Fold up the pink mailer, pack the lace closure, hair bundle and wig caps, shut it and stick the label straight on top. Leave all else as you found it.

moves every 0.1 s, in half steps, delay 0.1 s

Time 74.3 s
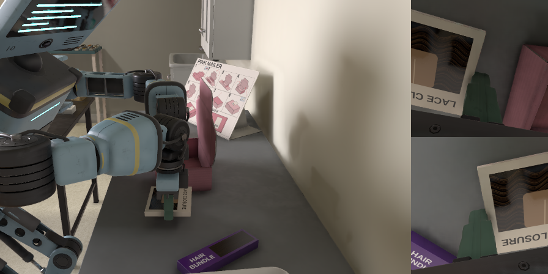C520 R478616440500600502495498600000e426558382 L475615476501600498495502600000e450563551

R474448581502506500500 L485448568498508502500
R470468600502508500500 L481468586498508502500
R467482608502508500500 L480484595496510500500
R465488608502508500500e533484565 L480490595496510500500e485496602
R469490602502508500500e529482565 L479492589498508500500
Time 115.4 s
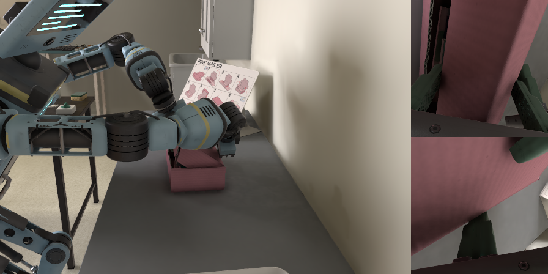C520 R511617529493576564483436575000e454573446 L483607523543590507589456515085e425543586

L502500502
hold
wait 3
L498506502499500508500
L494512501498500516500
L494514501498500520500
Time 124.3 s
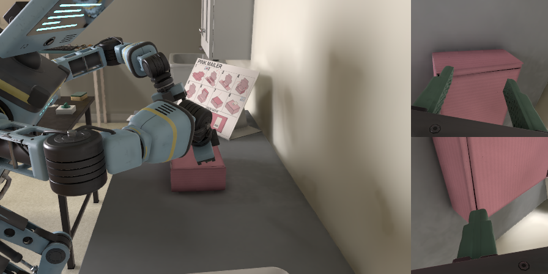C520 R505604488525576560476445580000e442565395 L477602563546589492589454496064e401552626

R563490431482518466500e484478478 L490494614496518466500e388536580
R563488429482516466500e484480478 L490494614497518468488e385536569
R561488429482516466500e486488481 L490492614498518466500e383536555
R556490436485516469500e488492485 L490494614498516466489
R534494462490510481500e493498491 L490494614498518466500
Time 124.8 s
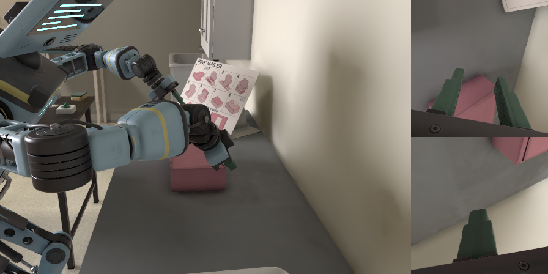C520 R521601470556571542476466591000e438561389 L475600593569570480568428485029e370561643

L491494602499516470500
L495496563500508482500
R500498500 L498496520
hold
hold
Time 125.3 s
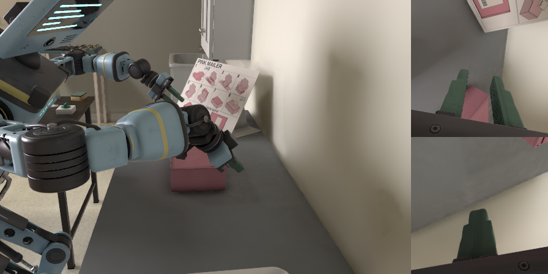C520 R522601468559570540476468592000e438561389 L473599607577559474556419481029e358566646

B499499501
B494495508
B486488519
L498496498 B477480532
B470473542
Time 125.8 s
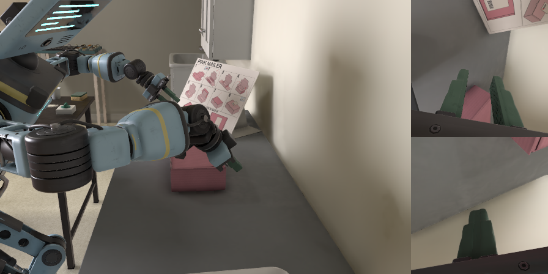C520 R519601472556571543471468590000e439561389 L464599609578559478557419484029e346566641

B465468548
B463466550
B464467549
B468471545
B474477537
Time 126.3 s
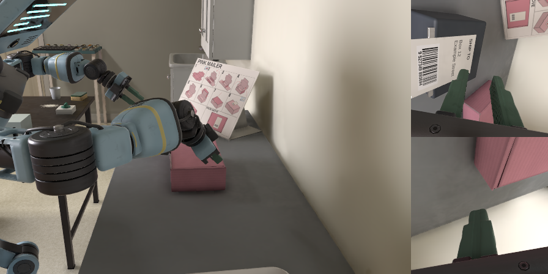C520 R506601483548570552456468584000e442561388 L426598608580559493559419494029e306566619

B482484526
B491492513
hold
hold
hold
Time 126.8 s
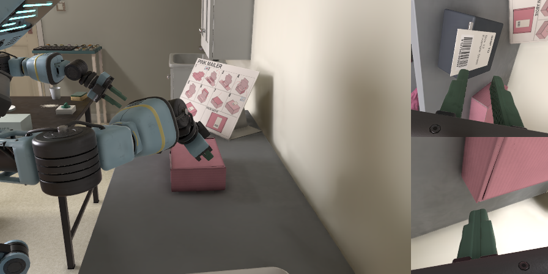C520 R503601487545571554452468582000e443561388 L417599607581559497559419497029e296566612

hold
hold
hold
L496512504500500482500
L493524507498502462500
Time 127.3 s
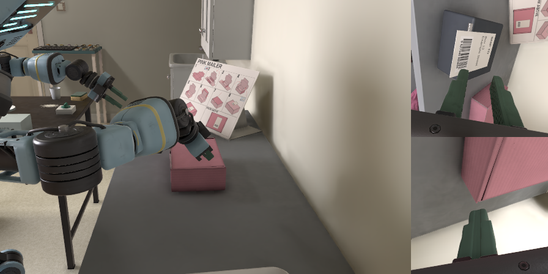C520 R503601487545571555452468582000e443561388 L417600608585552496552414497029e294567612

L489530507498502458500
L491524507498502460500
L494518503499502470500
L496510500500502482500e491518495
L498504498499502490500
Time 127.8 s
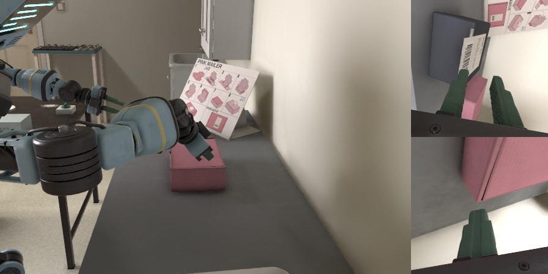C520 R502601487545571554452468582000e443561388 L415605609596527494527404498029e287572611

L498506500499500492500e494514497
L498502502499500492500e495520494
L498508500499500492500e496528496
L498508500499500492500e494530497
L498506502501500492500e494528497
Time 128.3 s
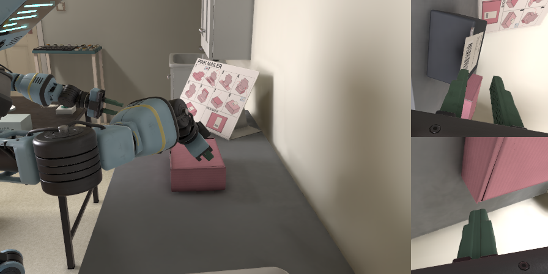C520 R502601487545570555452468581000e443561388 L415606609598521493521402499029e286577610

L496508504501500492500e494524497
L496504504499500492500e496516496
L498502502499500492500e498514498
L498506502499500492500e498512498
L498508502499500492500
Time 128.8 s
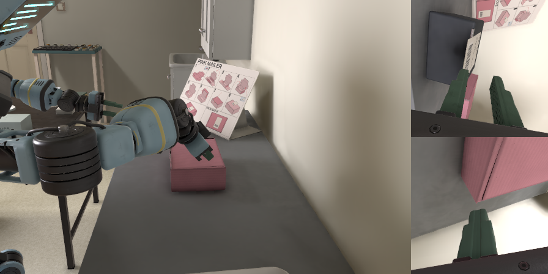C520 R502601487545571555452468582000e443561388 L414607609599514493514401499029e285581609

L502522504500500484500
L508534503499500476496
L520528502498500482500
L532510499
L538500498
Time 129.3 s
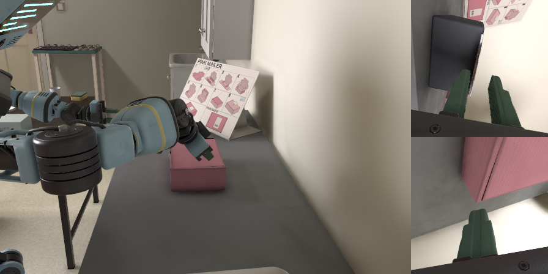C520 R502601487545571554452468582000e443561388 L419612610600500493500400500025e289592608

L534500498500500500476
L520500498
L508502499
hold
hold
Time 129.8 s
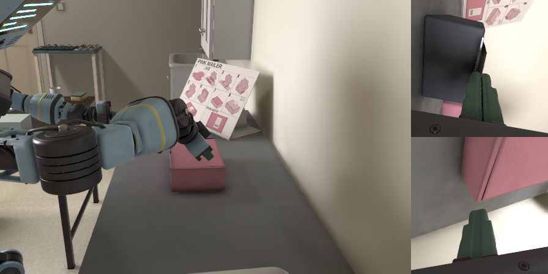C520 R502601487545570554452468582000e443561388 L423612610600500493500400500000e293595608

hold
L498488500
L494478501
L490474501
L490470499
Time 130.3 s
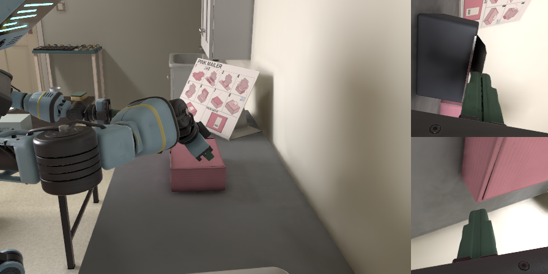C520 R503601487545571554452468582000e443561388 L422609610600500493500400500000e291593608

L497448488
L507432469500498500500
L525452447
L539486435500496502500e544620459
L553502428500494502500e567624449
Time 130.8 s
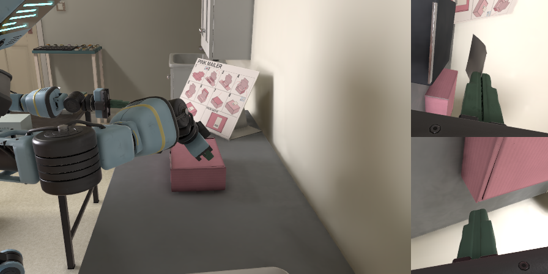C520 R502601487545571554452468582000e443561388 L425598600600501494501400499000e294606603

L558504419500492500500
L561504411500494500500
L563506409500494502500
L563506409498494502500
L562506407498494502500
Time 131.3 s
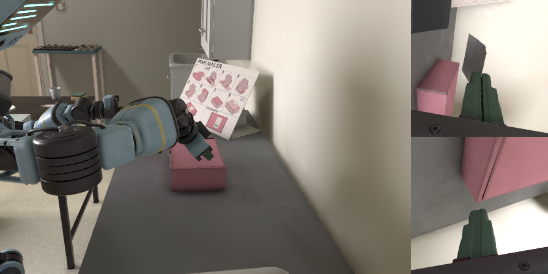C520 R502601487545571554452468582000e443561388 L442599577600502501502400500000e318632584

L560506407500496502500e587548410
L561506409500496502500e583538407
L561506409500494502500e576528405
L563506409500494500500
L561506409500494500500
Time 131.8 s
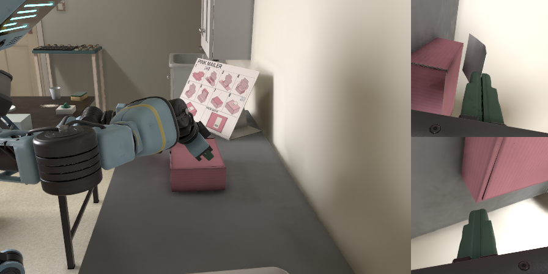C520 R502601487545571554452468582000e443561388 L458600552600504506504400500000e340641559

L561506409500494502500
L561506409500494502500
L561506409500494502500
L561506409
L560506407500496502500e549472430
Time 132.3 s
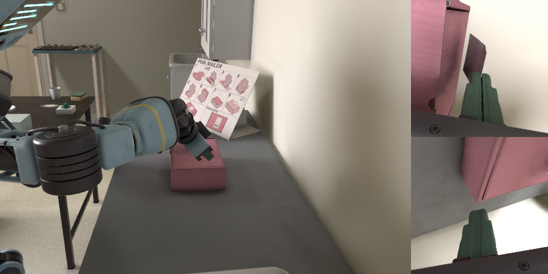C520 R502601487545571554452468582000e443561388 L475602528599505511505400500000e355639535

L545506429500496502500e540474462
L521500468e519486488
L504502496e504498500
Le500500502
hold
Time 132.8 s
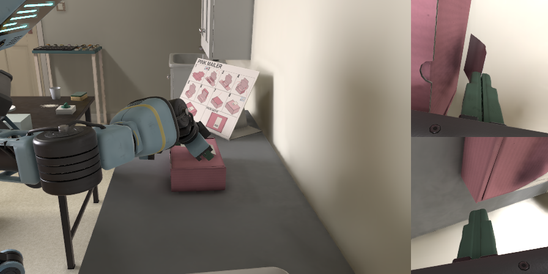C520 R502601487545571554452468582000e443561388 L481602519599506513506400500000e360636529

hold
hold
L500500504
hold
hold
hold
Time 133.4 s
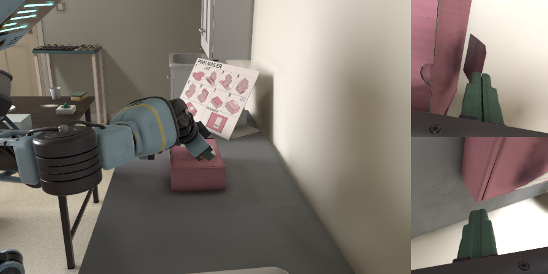C520 R502601487545571554452468582000e443561388 L481603519599506512506400500000e360636530

R500504522 L494512501500502502500
R503508544 L488522499499502506500
R504510556 L490522501497502512500
R504510554500502500500 L496516500498502520500
R502510552 L500510500499500524500
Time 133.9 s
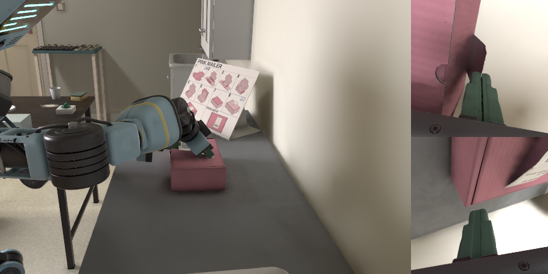C520 R503603496545571554452468582000e446562397 L479606519599513511512401501000e360636532

R502510554 L500506500497500525500
R504510554e509498551 L500506500496500523500e526478517
R504510552 L502504500496500523500e531472529
R502510552 L502502502499500524500
R499516550 L502500502499500524500
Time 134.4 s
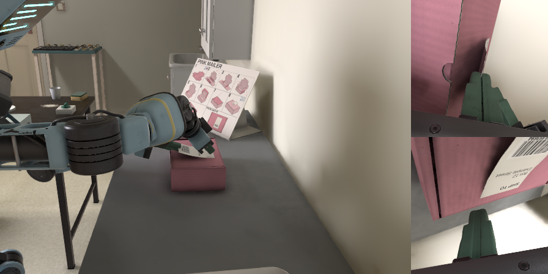C520 R504605510546571554452468582000e448562411 L479608519594534510534406503000e367630536

R497520549 L502498500497500525500e531466511
R497524545 L502498500496498523500e532464521
R497532528 L500500502498498514500
R499536510
R500522498
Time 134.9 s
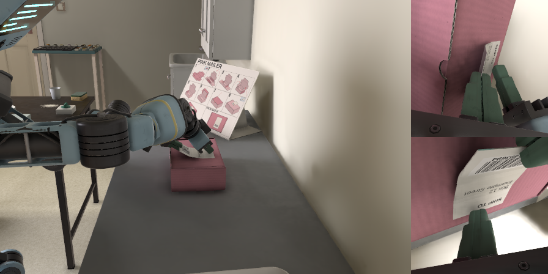C520 R503611520546570554452468582000e449566419 L480608519586550510550413506000e373623538

hold
hold
L500500500500502500513
hold
hold
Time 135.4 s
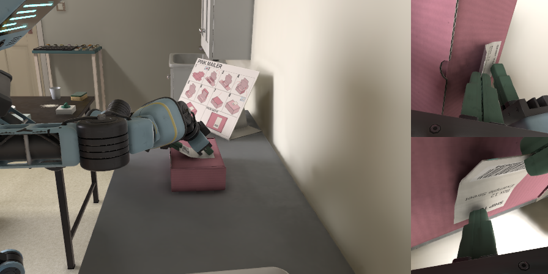C520 R503611520547569555452468582000e449566419 L479608519586550509550413505011e373623538

hold
L488498499
L462492498
L444486506
L442480520
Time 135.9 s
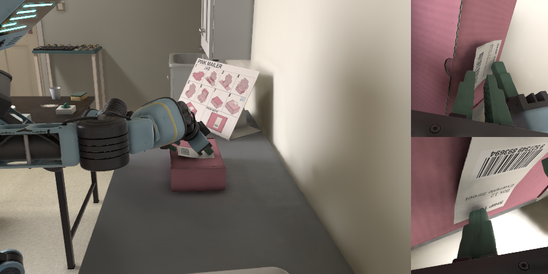C520 R503611520547569555452468581000e449566419 L474606519586550509550413505013e370627540

L449476536
L456474543
R500510500 L465478550500498500509
R500494498 L476484561
R480484504e498478498 L487490568500500502514
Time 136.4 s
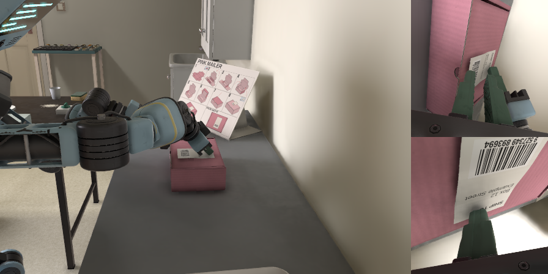C520 R503611520546570555452468582000e449566419 L461600529586550510549413505022e365629548

R443482516e498474496 L491490569
R436498519e500492502 L491490567500500500509
R465530510e500510500 L491494569
R494534501500502500500e500514500 L494494555
R500520500 L497496526
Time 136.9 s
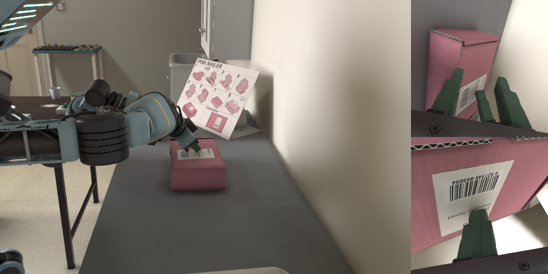C520 R493612523546570554452468582000e448564419 L459598548586550510550413505040e362628558

R500510498
R500492500
R481480496
R447478494
R439500492
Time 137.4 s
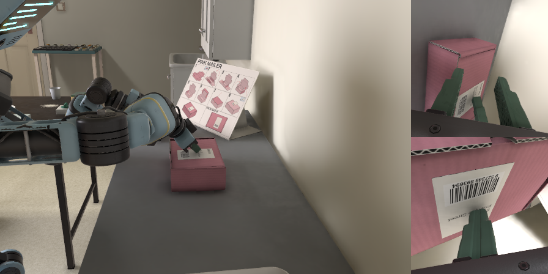C520 R490609523546570554453468582000e448562417 L459598550586550510550414505040e362628558

R465532496
R494540499e502514500
hold
R502518500
hold
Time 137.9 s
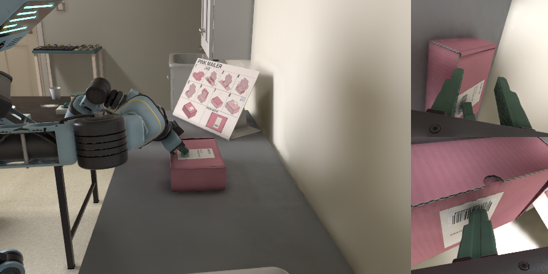C520 R484612522547569555453468582000e449564416 L458597549586550510550413505040e363628558

hold
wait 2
L504502502
L504504502
hold
hold
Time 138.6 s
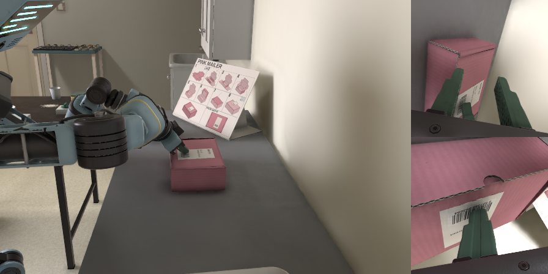C520 R484612522547569555453468582000e449564416 L459598549586550510550413505040e362628558

hold
R502478496
R499442486496500502510
R493436454500500500509e493464452 Le500500500
R486462421500500500512e491474418
R485482401
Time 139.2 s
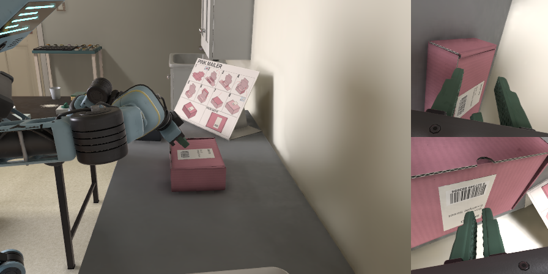C520 R482602513547570554453468582013e447558406 L459598550586550510550413505040e363629558

R483488401500498502509
R483488401
R483488399500500500507
R483488401e460502408
R484490409e457500416
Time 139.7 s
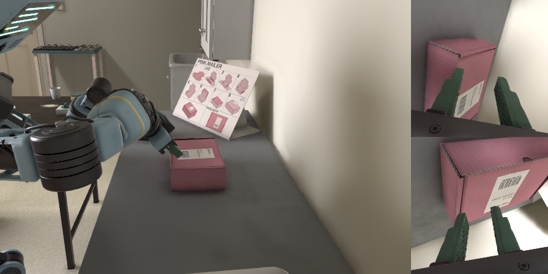C520 R478599488546570554453468582029e439559380 L459598549586550510550413505040e363629558

R490494443
hold
R500502500
hold
hold
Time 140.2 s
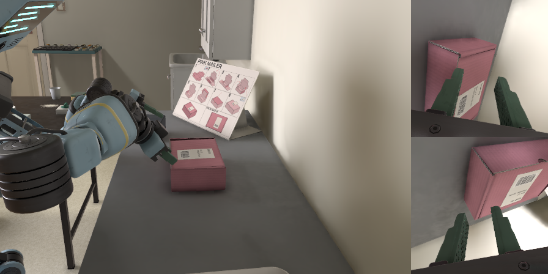C520 R476598478546570554453468582029e435559373 L459598550586550510550414505040e362628558

hold
hold
hold
hold
hold
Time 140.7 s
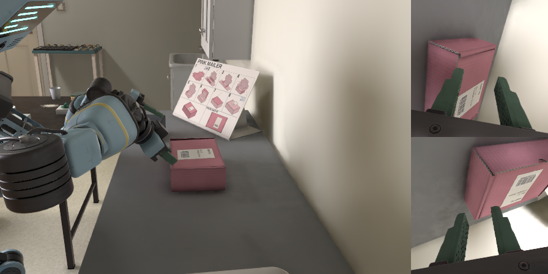C520 R476598478546570554453468582029e435559373 L459598549586550510550413505040e363628558

hold
hold
hold
hold
hold
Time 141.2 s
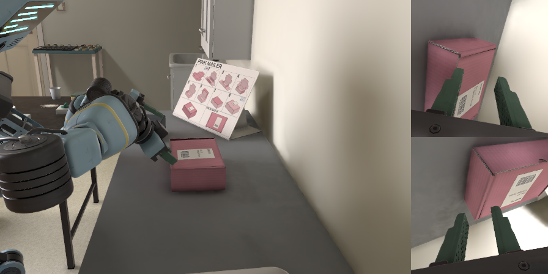C520 R476598478546570554453468582029e435559373 L459598549586550510550413505040e363628558

done
